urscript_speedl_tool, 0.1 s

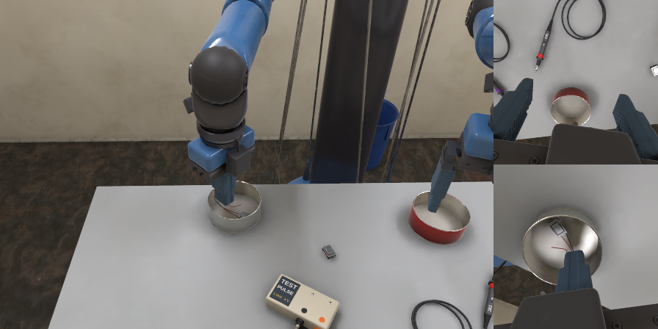R -35 508 501, 0 100 0, -71 0 -70, 0. L 294 398 370, 0 100 0, -95 0 32, 94. Base. Camera 555, 0 66 75, 100 0 0

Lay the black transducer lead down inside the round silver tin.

speedl(in_tool([0.001, 0.000, 0.084, 0.01, -0.01, -0.75]), a=5) # right
rq_move(255) # right
speedl(in_tool([0.000, 0.000, 0.000, 0.00, 0.00, 0.00]), a=5) # left
rq_move(0) # left
set_base([0.000, 0.000, 0.00])
